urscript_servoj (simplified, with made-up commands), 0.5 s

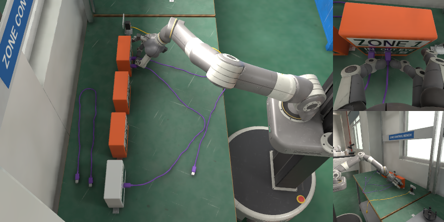R joints -15 60 -63 94 86 63 -18, 766 -264 905, 63 -2 -77, 4 -100 5, 8, tips 0 -17 159, 30 95 176, 0 13 162, -30 94 176. Torso joints 704. Camera 547 764 2192, 4 -50 -87, -100 -8 1
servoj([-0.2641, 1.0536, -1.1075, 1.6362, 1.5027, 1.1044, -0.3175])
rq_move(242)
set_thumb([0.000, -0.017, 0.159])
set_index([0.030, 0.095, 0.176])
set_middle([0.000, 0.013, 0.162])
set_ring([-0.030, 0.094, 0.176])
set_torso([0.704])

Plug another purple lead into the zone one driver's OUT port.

servoj([-0.2668, 1.0526, -1.1087, 1.6417, 1.5041, 1.1018, -0.3196])
rq_move(232)
set_thumb([0.000, -0.022, 0.159])
set_index([0.030, 0.094, 0.176])
set_middle([0.000, 0.017, 0.161])
